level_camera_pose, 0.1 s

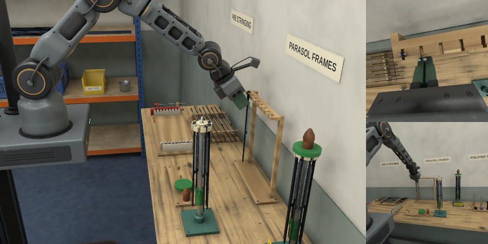R 187 403 1049, 57 82 8, 15 -1 -99, 2. Camera 654, 0 41 91, 100 0 0
R547601512557582508515499401002

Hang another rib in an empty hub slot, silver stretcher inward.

R540598510557582509518499402000
